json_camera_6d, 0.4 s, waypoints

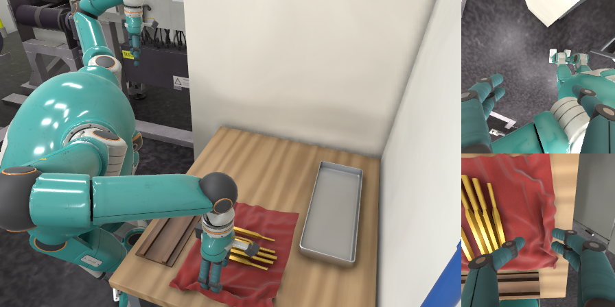R -25 255 737, -1 80 61, -35 56 -75, 41, tips 0 -29 145, 12 29 147, -12 29 147. L -349 -359 1270, -10 81 57, 25 58 -78, 106, tips 0 62 145, 12 -61 146, -12 -61 146. Base. Camera 1583, 1 -80 -60
{"right": {"position": [-0.025, 0.255, 0.737], "rotation": [0.935, 0.221, -0.278, -0.355, 0.564, -0.746], "gripper": 0.041, "thumb": [0.000, -0.029, 0.145], "index": [0.012, 0.029, 0.147], "middle": [-0.012, 0.029, 0.147]}, "left": {"position": [-0.349, -0.359, 1.270], "rotation": [0.962, -0.064, 0.266, 0.253, 0.576, -0.777], "gripper": 0.106, "thumb": [0.000, 0.062, 0.145], "index": [0.012, -0.061, 0.146], "middle": [-0.012, -0.061, 0.146]}, "base": [0.000, 0.000, 0.000]}

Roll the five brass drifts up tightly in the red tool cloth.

{"right": {"position": [-0.027, 0.260, 0.736], "rotation": [0.935, 0.221, -0.278, -0.355, 0.560, -0.748], "gripper": 0.038, "thumb": [0.000, -0.028, 0.146], "index": [0.012, 0.027, 0.147], "middle": [-0.012, 0.027, 0.147]}, "left": {"position": [-0.349, -0.359, 1.271], "rotation": [0.962, -0.064, 0.266, 0.253, 0.577, -0.777], "gripper": 0.107, "thumb": [0.000, 0.063, 0.145], "index": [0.012, -0.061, 0.147], "middle": [-0.012, -0.061, 0.146]}, "base": [0.000, 0.000, 0.000]}
